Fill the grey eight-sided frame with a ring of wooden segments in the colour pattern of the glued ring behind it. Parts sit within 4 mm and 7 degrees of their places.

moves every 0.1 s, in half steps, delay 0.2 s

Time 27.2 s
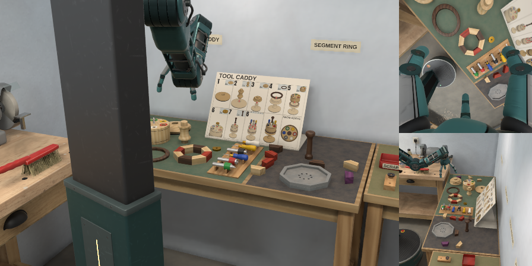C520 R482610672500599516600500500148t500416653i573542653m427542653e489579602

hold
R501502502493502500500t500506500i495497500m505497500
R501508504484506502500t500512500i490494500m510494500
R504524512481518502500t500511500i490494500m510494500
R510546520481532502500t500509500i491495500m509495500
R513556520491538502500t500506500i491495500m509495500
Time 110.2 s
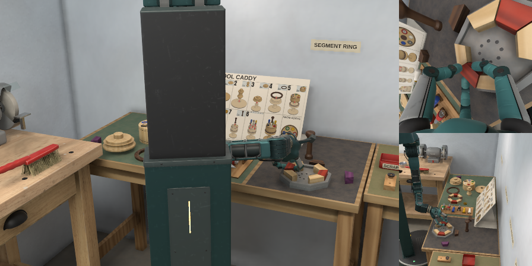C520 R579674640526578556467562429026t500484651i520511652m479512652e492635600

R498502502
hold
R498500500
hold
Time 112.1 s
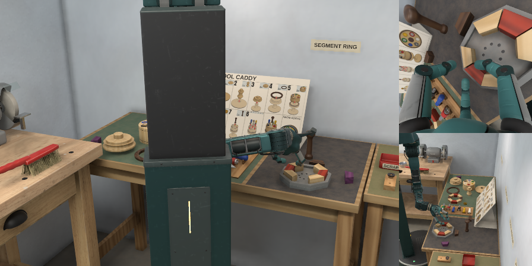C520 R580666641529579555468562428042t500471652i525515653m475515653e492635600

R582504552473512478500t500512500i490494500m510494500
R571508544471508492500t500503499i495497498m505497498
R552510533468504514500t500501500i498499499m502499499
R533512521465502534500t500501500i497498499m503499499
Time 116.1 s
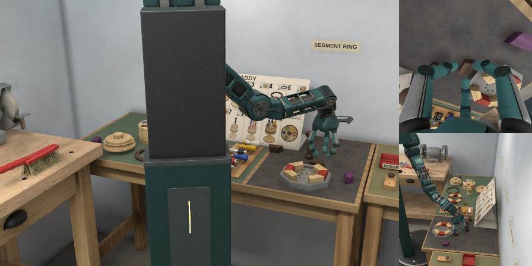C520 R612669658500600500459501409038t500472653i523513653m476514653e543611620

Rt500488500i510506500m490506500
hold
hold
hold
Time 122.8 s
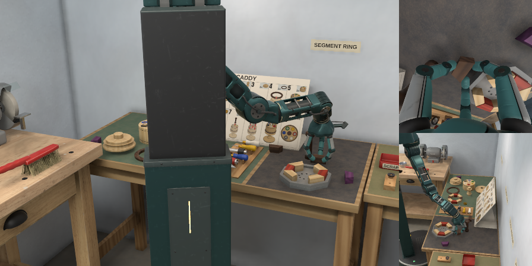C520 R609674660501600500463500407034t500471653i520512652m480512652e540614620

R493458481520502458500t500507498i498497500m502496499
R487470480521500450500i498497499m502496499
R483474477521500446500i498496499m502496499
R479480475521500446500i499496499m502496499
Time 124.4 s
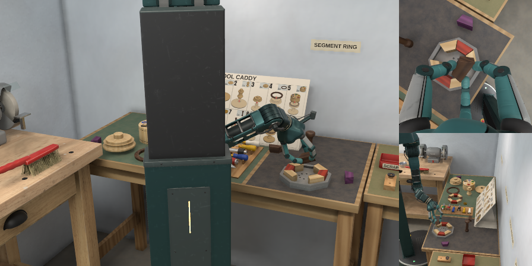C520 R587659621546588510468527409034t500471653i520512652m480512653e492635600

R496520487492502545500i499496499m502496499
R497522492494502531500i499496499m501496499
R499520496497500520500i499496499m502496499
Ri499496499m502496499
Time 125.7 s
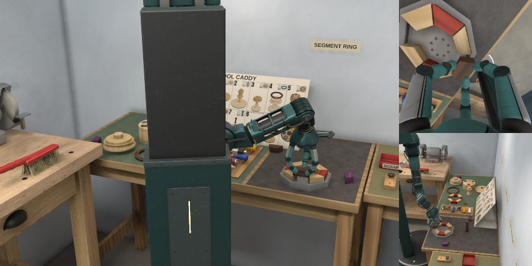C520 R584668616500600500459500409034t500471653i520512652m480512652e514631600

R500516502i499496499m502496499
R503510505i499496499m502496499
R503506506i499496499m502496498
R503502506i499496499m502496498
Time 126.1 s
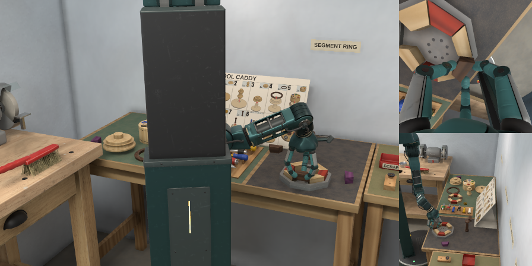C520 R584672617500600500458501409034t500471653i520512652m480512653e512632600

R501500504i499496499m502496499
R502500502i499496499m502496499
R500502500i499496499m502496499
R500506500i499496499m502496499
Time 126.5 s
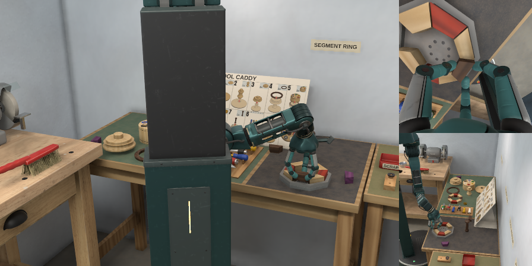C520 R584673618501600500458501409034t500471653i520512652m480511652e513631601

R500510500i499496499m502496499
R500512500i499496499m502496499
R500512500i499496499m502496499
R500508500i499496499m502496499
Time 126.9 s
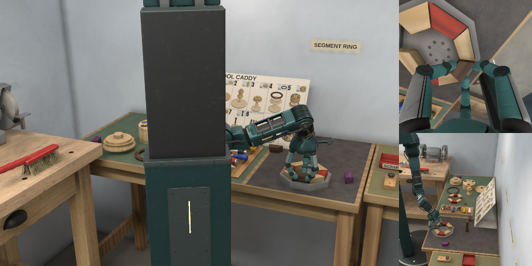C520 R585674618501600500458501409034t500471653i520512652m480512652e512632601

R498506500i499496499m502496499
Ri499496499m502496499
R498502498i499496499m502496499
Ri499496499m502496499
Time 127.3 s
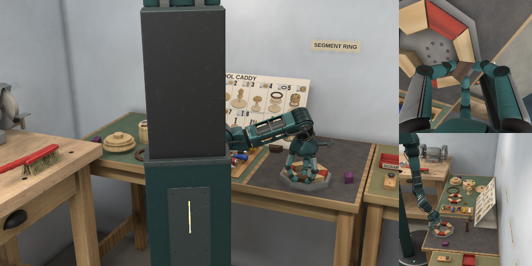C520 R585676618501600500458501409034t500471653i520512652m480512652e512632601

Ri499496499m502496499
Ri499496499m502496499
Ri499496499m502496499
Rt500505498i499497499m501497499
Rt500502500i500499500m500499500
Rt500499500i501500500m499500500
Rt500499500i501501500m499501500
Rt500498500i502501500m498501500
Rt500498500i503502500m497502500
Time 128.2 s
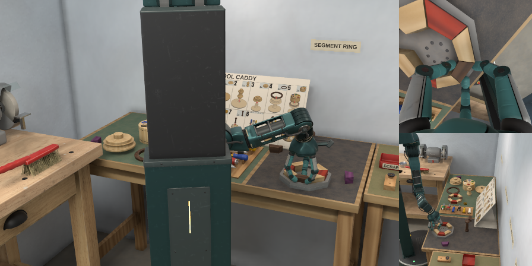C520 R584676618501600501458501409035t500470653i521512652m480512652e512632600

Rt500496499i506503500m494503500
Rt500498499m494504500
Rt500501499
hold
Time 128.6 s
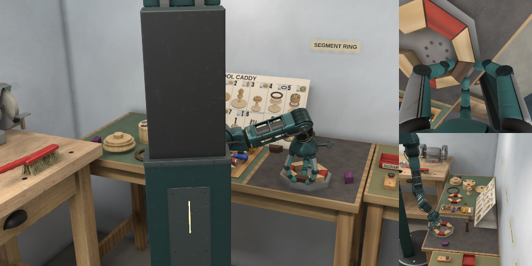C520 R584677618501600500458501409044t500466653i525514652m476514652e512632600

R500496500t500498500i504502500m496502500
R500474500t500496500i505503500m495503500
R500448502500498498500
R499430508502486484500t500498500
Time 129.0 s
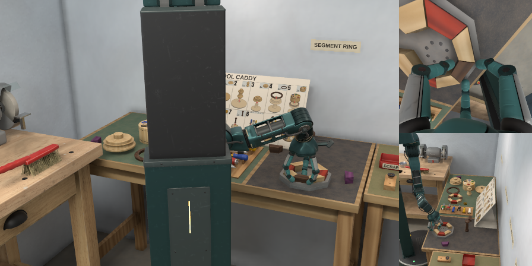C520 R584676618501600500458501409049t500467652i528516652m472516652e512632600

R496428516502470468500
R493446523501462460500
R492466527500458456500
R492478529498456455500
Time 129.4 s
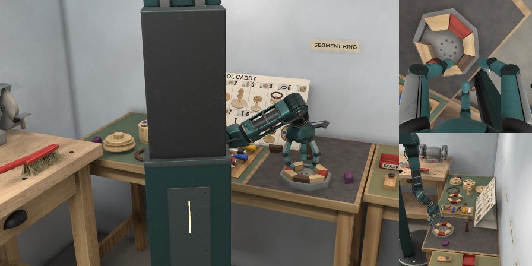C520 R584661620517599503473508404057t500463652i532518652m468519652e510632600

R494484531494454457500
R495490534492456458500
R495494536489456460500
R493498537485454462500
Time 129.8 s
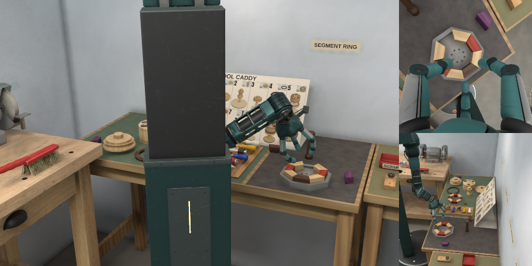C520 R584656627546588511509508401058t500463652i532518652m468519652e500635601

R492500541481452463500
R493504548476450468500
R495506552472450472500
R494508556469448476500
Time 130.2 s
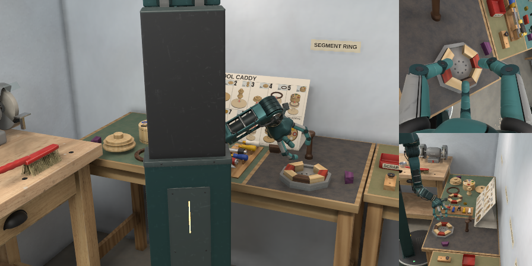C520 R582656636564574521543488410058t500463652i532518652m468519652e493635601

R492508559467448479500
R491508563465448479500
R491508565465448479500
R491508565467448477500
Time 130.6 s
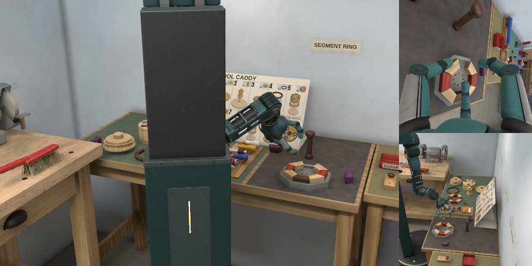C520 R581657647567569528566463434058t500463652i532518652m468519652e495635603

R489508567467448475500
R489508565465450475500
R489506565465450473500
R490502561465450473500
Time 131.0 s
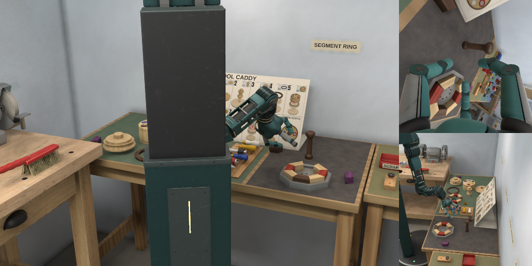C520 R579659662566565537575438476058t500463652i532518652m468519652e500634607

R488498555463450475500
R489494549461452474500
R490492543461454474500
R493490535461454476500
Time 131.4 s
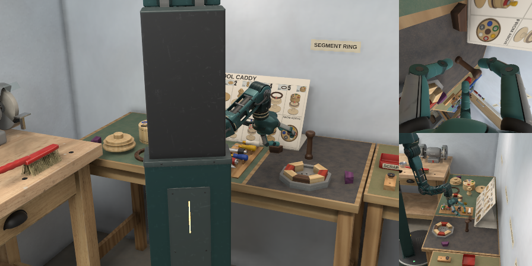C520 R577659675564563544561423521058t500463652i532518652m468519652e503633614

R494490529459454478500
R494492525458454480500
R495494522458454484500
R497494520459454486500
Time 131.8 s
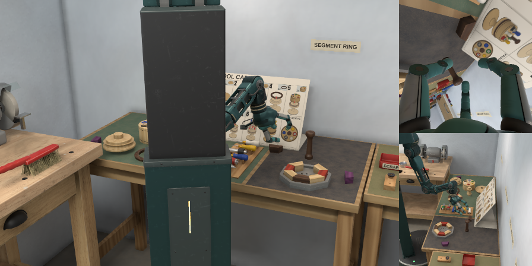C520 R574657684558566547528429565058t500463652i532518652m468519652e505631621

R499494520459454488500
R500498518459454488500
R500498516459454490500
R500500516461452493500
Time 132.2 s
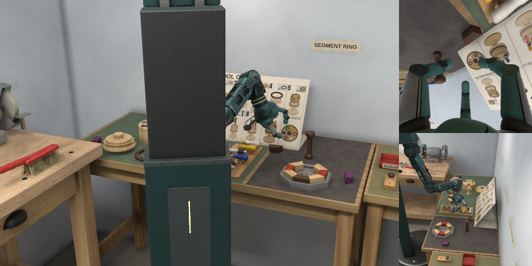C520 R574656688550575544494452588058t500463652i532518652m468519652e507628628

R500502516462450495500
R500504516464448495500
R502504516464448497500
R502506514464448497500
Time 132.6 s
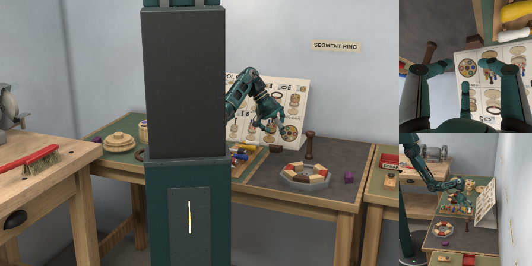C520 R573657692539585537459480589058t500463652i532518652m468519652e509626633

R502508514466446499500
R504510515469444502500
R504510513471444502500
R505510511473442502500
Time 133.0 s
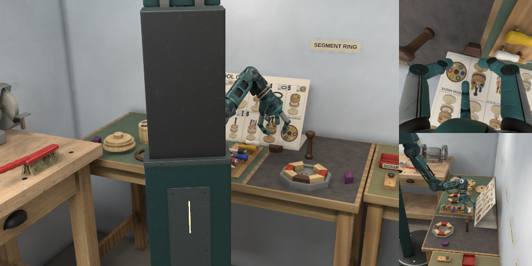C520 R574659695527593527426502567058t500463652i532518652m468519652e510623637

R504512513473442504500
R504516513475444507500
R504518513476446511500
R505520511478452513500
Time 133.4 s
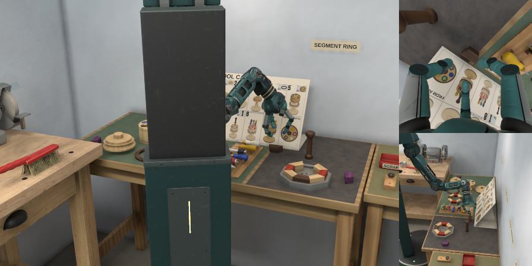C520 R574661697516597517406509534058t500463652i532518652m468519652e513621640

R503520510482460512500
R501522508486472510500
R501520504493484507500
R500512502497494504500
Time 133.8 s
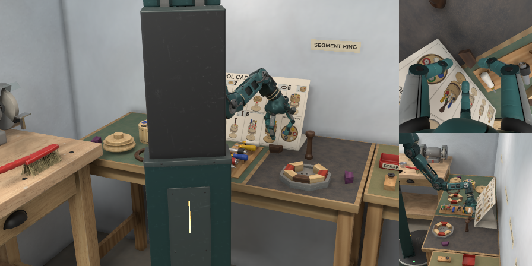C520 R575666699502600503400502494058t500463652i532518652m468519652e517617643

hold
hold
hold
R500510500500498500500
R500520500
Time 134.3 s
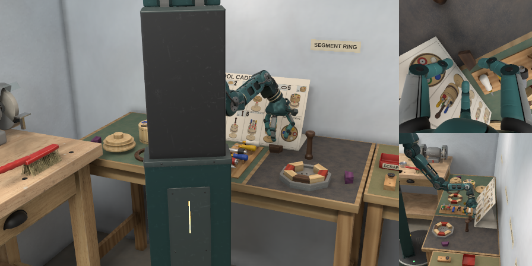C520 R575668700500600500401500489058t500463652i532518652m468519652e519616645

R500528500500498498500
R500530500t500502500i498499500m502499500
R498532500i496498499m504498499
R500528502i498499500m502499500
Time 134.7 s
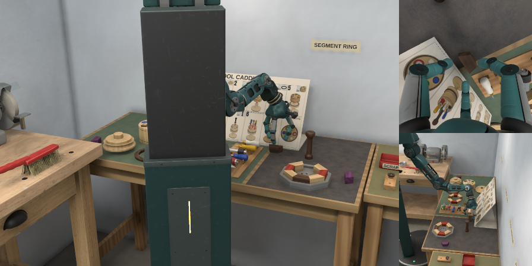C520 R575671700500600500401500488058t500463652i532518652m468519652e518616644

R500522500i499499500m501499500
R500516500500500500500t500504499i495497499m505497499
R500510500t500500501i499500500m501500500
Rt500503499i496498499m504498499
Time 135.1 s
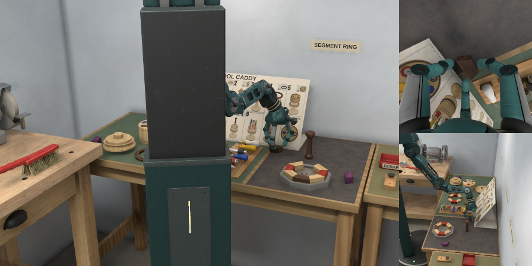C520 R575678700500600500401500488053t500465652i530517652m470517652e518616644

Rt500500501i501501501m499501501
Rt500502500i499499501m501499501
Rt500504501i497498501m503498501
Rt500505500
Rt500505500i495497500m505497500
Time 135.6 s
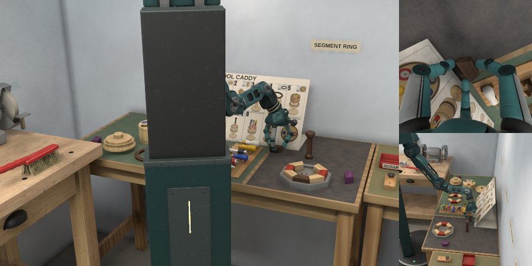C520 R575679700500600500401500488048t500467652i527516652m472516652e518616645

Rt500506500i498499500m505497500
Ri499500500m501500500
Rt500506499
Rt500503499i493496498m505497498
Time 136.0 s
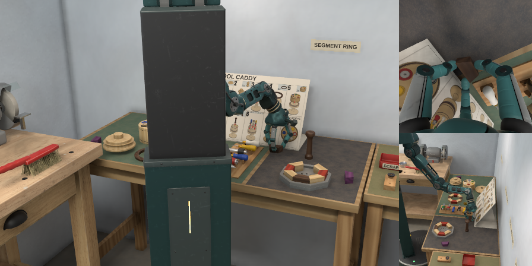C520 R575679700500600500401500488039t500473653i525514653m477514653e518616644

Rt500503498i490494496m508495497
Rm508496497
Rt500503499i491495497m506497498
Rm505498498
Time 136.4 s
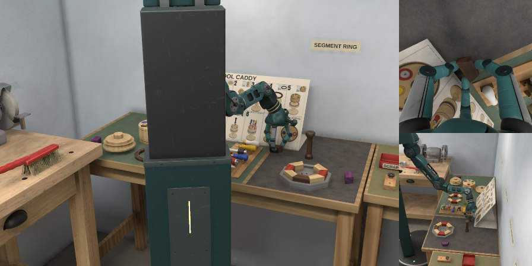C520 R575679700500600500401500488035t500476652i525514653m479512652e518616644

Rm505498498
R500496500m505498499
R500474500m505499499
R500450500500500498500m505499499
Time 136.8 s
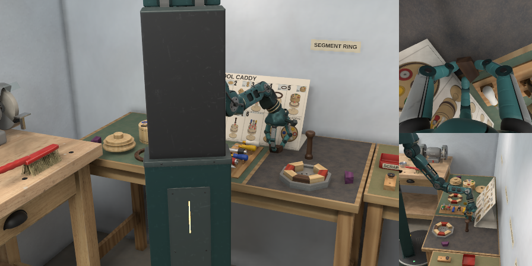C520 R575679700500600500401500488034t500476652i525514653m480512652e518616644

R501432496509500491500m506499498
R501426490519500482500m506499498
R502436482530500472500m506499498
R503452476537500465500m506500499
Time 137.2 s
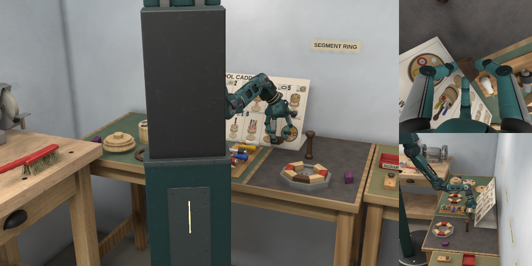C520 R575668700505600505401506488034t500476652i525514653m480512652e517618643

R506466471542500459500m505500499
R511474467542500455500m505500499
R514480459539500453500m506500498
R517486448532500456500m506500498
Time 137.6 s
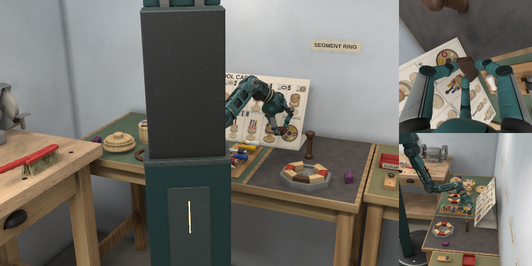C520 R577658695531590532406535494034t500477652i525514653m480512653e506629627

R527494423515500468500m505500498
R540498401497504477500m505500498
R551498390488508484500t500503499m505497498
R553502390483510492500
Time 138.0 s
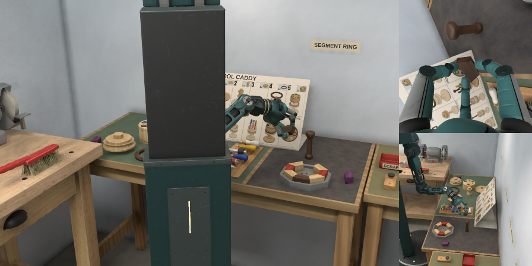C520 R583654681553571546419559502034t500477652i525514653m480512652e494635609

R547508410479512505500
R537512434477512519500
R528516455475508535500
R520518468474506545500
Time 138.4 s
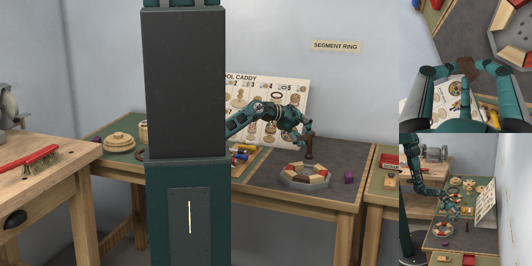C520 R594656660557576532420560500033t500477652i525514653m480511652e492635604

R517520476471502551500
R515524480471500552500
R512524484475500549500
R510524487480500542500
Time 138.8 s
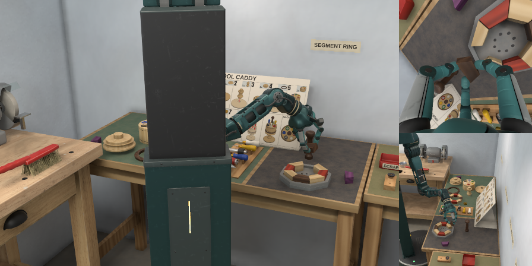C520 R597661652529595513405530493033t500477652i525515653m480511652e507632612

R507524493486500528500
R503520494492500515500
R501512496497502508500
hold
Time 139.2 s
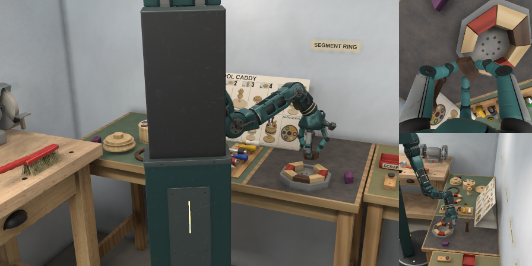C520 R599666650502600500400502491033t500477652i525515653m480511652e522625619

hold
R498508502498498498500
R498514502496498497500
R498518500
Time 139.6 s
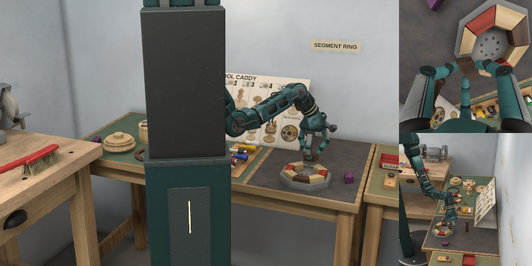C520 R599667649500600499400500491033t500477652i525515653m480511652e524624619

R500518500
R500518500
R500516500
R498510498
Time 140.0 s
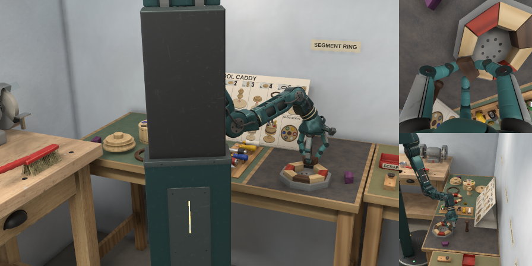C520 R598671649501600497400501491033t500477652i525515653m480511652e523625619

R497504494
R497502494
R497502494
hold
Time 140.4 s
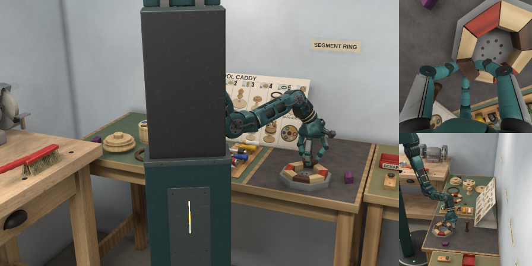C520 R598673648501600497400501491033t500477652i525515653m480511652e522626619

R500502500
R500506500
R500510500
R500512500
